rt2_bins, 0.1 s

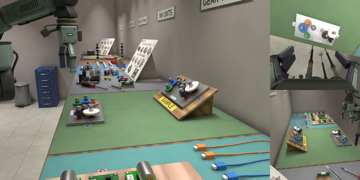R 421 174 991, -1 0 -100, 25 -97 0, 117. Base. Camera 484 -638 1102, 21 95 -23, 98 -21 0

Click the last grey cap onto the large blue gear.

0 128 128 128 128 128 128 1 128 128 128
